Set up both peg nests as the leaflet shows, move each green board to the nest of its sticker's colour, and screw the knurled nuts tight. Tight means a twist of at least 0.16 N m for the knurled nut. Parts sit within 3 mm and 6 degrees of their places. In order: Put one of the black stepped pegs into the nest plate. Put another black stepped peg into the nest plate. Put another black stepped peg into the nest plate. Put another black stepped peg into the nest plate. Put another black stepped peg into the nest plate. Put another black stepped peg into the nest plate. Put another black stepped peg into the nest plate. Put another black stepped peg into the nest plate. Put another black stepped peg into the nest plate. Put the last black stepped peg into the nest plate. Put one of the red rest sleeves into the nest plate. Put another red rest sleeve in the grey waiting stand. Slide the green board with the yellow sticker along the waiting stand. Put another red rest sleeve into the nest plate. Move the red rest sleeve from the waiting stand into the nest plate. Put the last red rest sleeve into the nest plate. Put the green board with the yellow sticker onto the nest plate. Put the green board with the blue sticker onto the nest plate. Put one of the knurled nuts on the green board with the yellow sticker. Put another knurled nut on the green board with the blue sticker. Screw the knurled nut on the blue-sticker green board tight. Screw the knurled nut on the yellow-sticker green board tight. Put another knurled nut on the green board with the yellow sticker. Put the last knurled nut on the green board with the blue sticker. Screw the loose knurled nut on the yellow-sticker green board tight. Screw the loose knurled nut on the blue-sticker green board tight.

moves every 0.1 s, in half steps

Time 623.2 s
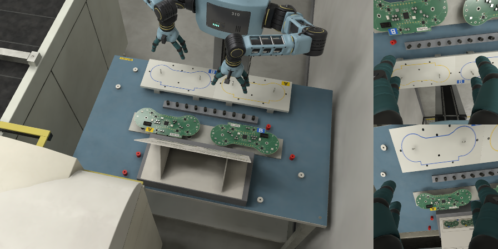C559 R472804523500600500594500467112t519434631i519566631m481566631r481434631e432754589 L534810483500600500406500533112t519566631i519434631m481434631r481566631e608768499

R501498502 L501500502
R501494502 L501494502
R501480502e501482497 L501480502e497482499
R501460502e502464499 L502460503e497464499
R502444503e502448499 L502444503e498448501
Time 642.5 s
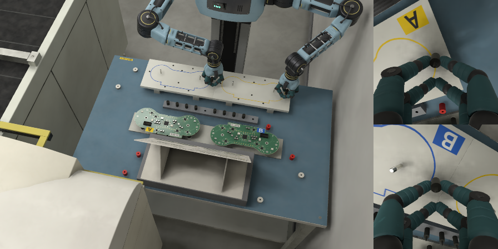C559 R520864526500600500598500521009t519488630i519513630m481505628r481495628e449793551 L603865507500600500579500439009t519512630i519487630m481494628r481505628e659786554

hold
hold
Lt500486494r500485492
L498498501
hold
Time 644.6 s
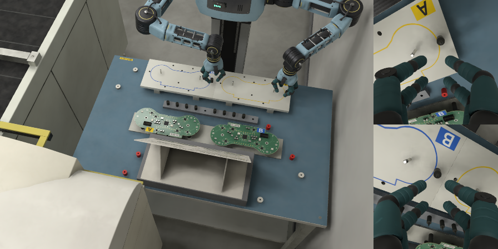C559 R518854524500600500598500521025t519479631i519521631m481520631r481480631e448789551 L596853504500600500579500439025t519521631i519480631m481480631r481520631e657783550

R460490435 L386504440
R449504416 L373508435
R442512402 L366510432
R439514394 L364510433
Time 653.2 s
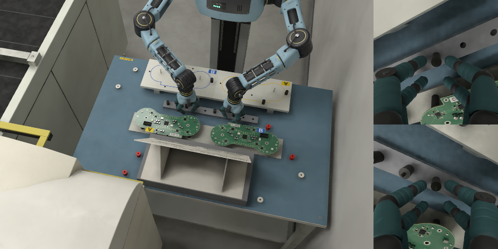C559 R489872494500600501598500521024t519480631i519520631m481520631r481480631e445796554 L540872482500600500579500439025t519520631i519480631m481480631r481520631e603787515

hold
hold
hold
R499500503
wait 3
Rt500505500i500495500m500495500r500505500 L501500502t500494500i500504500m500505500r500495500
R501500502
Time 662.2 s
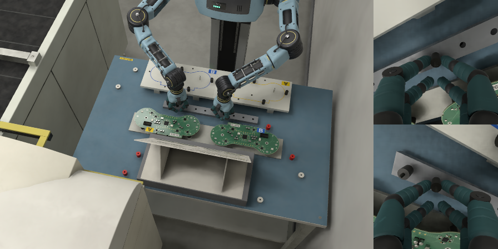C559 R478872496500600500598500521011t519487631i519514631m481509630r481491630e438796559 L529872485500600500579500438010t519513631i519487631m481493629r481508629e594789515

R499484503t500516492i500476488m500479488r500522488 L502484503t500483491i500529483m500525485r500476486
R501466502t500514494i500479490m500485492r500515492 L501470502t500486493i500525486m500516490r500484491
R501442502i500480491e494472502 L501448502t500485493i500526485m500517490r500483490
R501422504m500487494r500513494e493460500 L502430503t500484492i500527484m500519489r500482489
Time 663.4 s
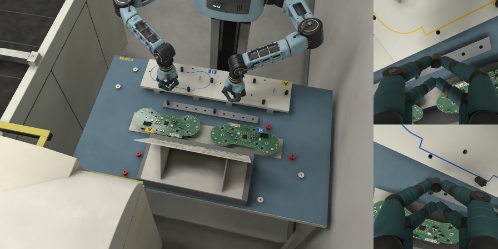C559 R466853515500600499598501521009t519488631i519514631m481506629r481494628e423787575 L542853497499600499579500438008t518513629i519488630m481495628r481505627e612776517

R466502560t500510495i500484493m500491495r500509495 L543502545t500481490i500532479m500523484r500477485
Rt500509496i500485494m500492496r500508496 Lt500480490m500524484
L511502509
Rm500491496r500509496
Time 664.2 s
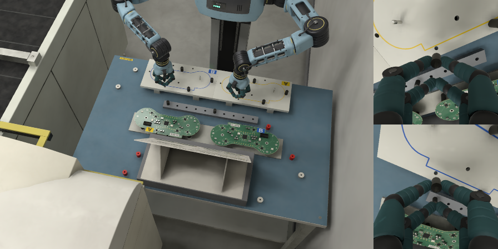C559 R463854520500600500598500521009t519488630i519514631m481506629r481494629e419787582 L546854501500600500579500438008t518513629i519488630m481495627r481505627e617776518

R499536503 L502536503
R500548500 L502546503
R501550502 L502548503
R501542502 L502542503
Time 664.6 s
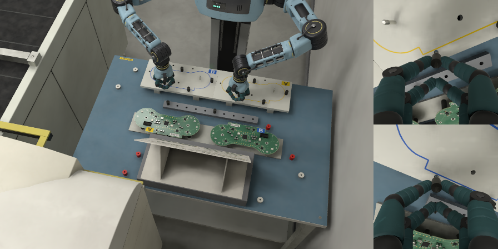C559 R463861520500600500598500521009t519488630i519514631m481506629r481494629e420789582 L546861501500600501579500438008t518513629i519488630m481495627r481505627e616779518

R502532503 L502534503
R501520504 L502522503
hold
hold
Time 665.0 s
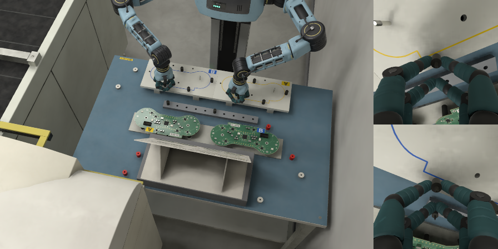C559 R463864520500600500598500521009t519488630i519514631m481506629r481494629e420791581 L546864501500600500579500438008t518513629i519488630m481495627r481505627e616781517

L501500502
R501500502
hold
R501500502t500507498i500487495m500493497r500507497 L501500502t500485493i499526485m500518488r500482489
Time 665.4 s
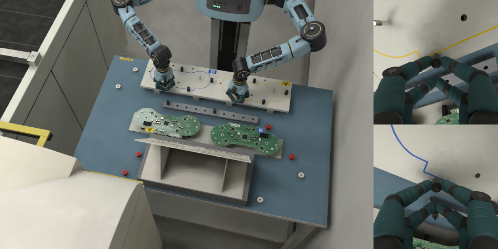C559 R463864520500600500598500521009t519488630i519514631m481506629r481494629e420791581 L546864501500600500579500438008t518513629i519488630m481495627r481505627e616781517

R501508502t500503499i500496498m500498499r500502499 L501508502t500495498i500509496m500507497r500494497
R501514502t500499500i500501500m500501500r500499500 L501514502t500501500i500499500m500499500r500501500e491502497
Rt500497500i500503500m500503500r500497500 Lt500503500i500497500m500497500r500503500
Rt500495500i500505500m500505500r500495500 Lt500505500i500496500m500495500r500504500
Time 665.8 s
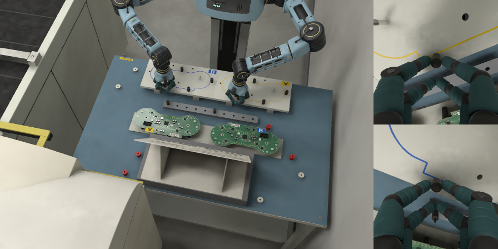C559 R463866520500600500598500521014t519486631i519516631m481508629r481492629e420791581 L546866501500600500579500438014t518516630i519486631m481493628r481508628e615781517

R501500502t500492500i500507500m500510501r500490501 L502500503
R501496502t500495500i500504500m500510502r500490502 L502496503t500502500i500496500m500494501r500505501
R501492502i500501500m500508502r500492502 L502484503t500501501i500496500m500492502r500507502
R501484502m500505501r500495501 L501472502t500501501m500492502r500508502
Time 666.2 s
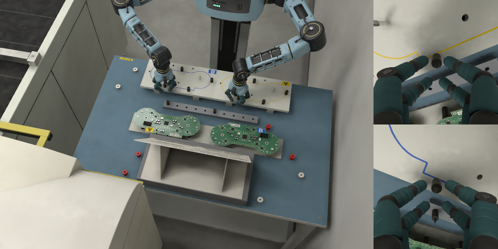C559 R463866520500600500598500521025t519480631i519521631m481518631r481482631e420791581 L546865502500600500579500438021t518519630i519481631m481486629r481514629e615781517

R501462502 L501450502t500501501m500493502r500507502
R501442502m500502500r500498500 L499432498t500501501
R502432496 L487432495m500497501r500503501
R505436487 L471448486
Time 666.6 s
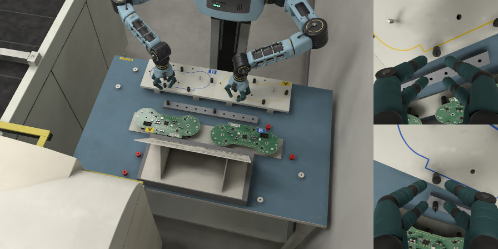C559 R463859520500600499598500521024t519480631i519520631m481520631r481480631e420788582 L546857501500600500579500438024t518520631i519480631m481481631r481519630e617778518

R507458468502500499500 L443474474i500499501
R513480448 L418496459e413506482
R515502427e538498435 L399510448e388516482
R519516412 L389518445
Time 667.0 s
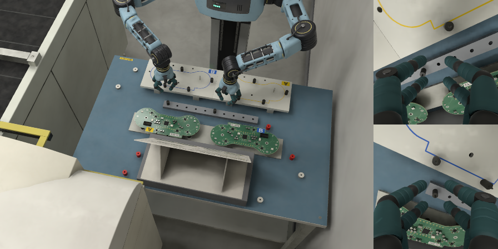C559 R464855511500600501598499521024t519480631i519520631m481520631r481480631e423788576 L533855494501600501579500438025t518520631i519479631m481480631r481520631e605778516

R518530413 L394524449
R518544424 L410536457
R514562449 L439556471
R508574473 L465574485
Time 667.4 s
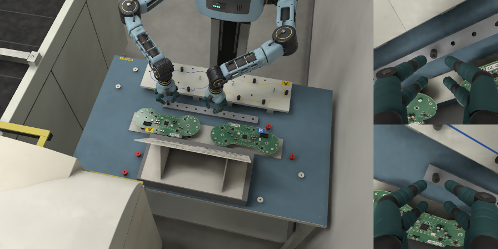C559 R467862500501600501598499521024t519480631i519520631m481520631r481480631e430790566 L519861488501600502579500438025t518520631i519479632m481480631r481520631e588784515

R503574491 L487578495
R502566499 L496570501
R502544503 L501548502
R502524503
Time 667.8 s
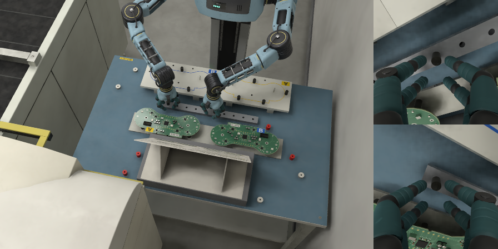C559 R467872499500600501598499521024t519480631i519520631m481520631r481480631e432795564 L518871487501600501579500438025t518520631i519479632m481480631r481520631e584790516

L503510501
Le496498501
Re504498495
hold
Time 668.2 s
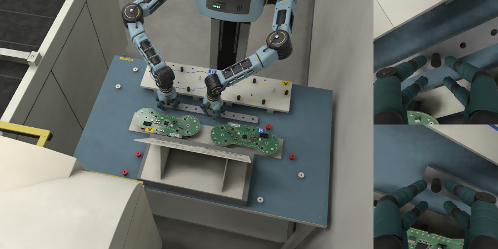C559 R467872499500600500598500521024t519480631i519520631m481520631r481480631e432795564 L518872487500600500579500438025t518520631i519479632m481480631r481520631e584791516

hold
hold
Rt500504500i500496500m500496500r500504500 L502500503t500494499i500506499m500504500r500496500
R501500502
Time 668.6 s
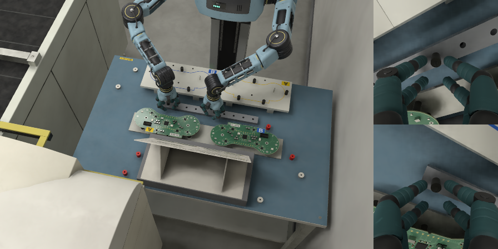C559 R467872499500600500598500521023t519481631i519520631m481520631r481480631e432795564 L518872487500600500579500438023t518519631i519480631m481480631r481519631e584790516

Rt500504500i500496500m500496500r500504500 Lt500495500i500506500m500505500r500496500
R501498502t500504500i500496500m500496500r500504500 Lt500496500i500505500m500505500r500496500
Rt500504500i500496500m500496500r500504500 Li500504500m500504500r500496500
R502498503t500504500i500496500m500496500r500504500 Lt500501500i500501500m500504500r500496500
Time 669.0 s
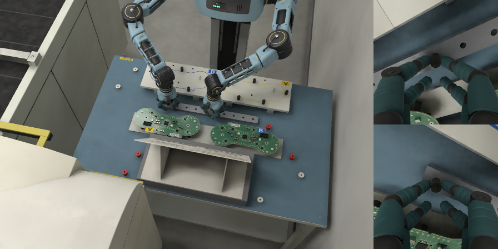C559 R467872499500600500598500521013t519486631i519515631m481514631r481486631e432795564 L518872487500600500579500438012t518514631i519485631m481487631r481514631e584790516

Rt500504499i500493498m500493498r500507498 Lt500492496i500513494m500511495r500489495
R501496502t500512494i500480490m500482491r500518491 L501496502t500483492i500525487m500522488r500478488
R501484502t500517491i500473485m500476486r500524486 L501486502t500479490i500530482m500526484r500474484
R501468502t500515492i500476487m500483490r500517490 L501472502m500521487r500480487
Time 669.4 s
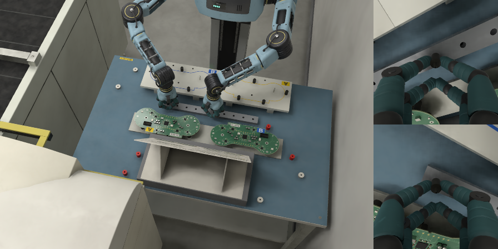C559 R467871499500600500598500521008t519488630i519513630m481505627r481495627e432794564 L518871487500600500579500438008t518512630i519487630m481495627r481505627e584790516

R501442502t500516493i500475488m500484492r500516492 L504454502i500531482r500480488
R502422503t500517492i500473486m500482490r500518490 L504440502i500530482
R498412511t500518492i500472485m500481489r500519489 L503426505i500530483
R493414522t500518491i500471483m500480488r500520488 L502420511
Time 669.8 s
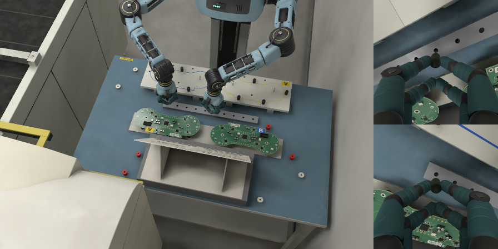C559 R466860500500600500598500521008t519488630i519513630m481505628r481495628e430791566 L518862487500600500579500438008t518512630i519487630m481495627r481505627e586786516

R481434542t500518492i500472485m500481489r500519489 L507428524t500482491i500529483m500519488r500481489
R468456563t500517492i500473485m500482489r500518489e459476553 L511440544e523462499
R453478591m500482490r500518490 L515462567e529464500
R442490610t500516492i500474486m500483490r500517490 L520478586
